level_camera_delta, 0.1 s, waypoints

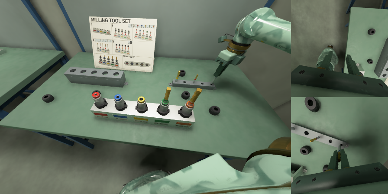R 373 315 407, 0 100 1, 90 0 44, 9. L -473 171 89, 0 100 1, 30 0 96, 43. Base. Camera 420, 0 78 63, 100 0 0

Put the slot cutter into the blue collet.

R437464473499500500491 L499500500 B500500500
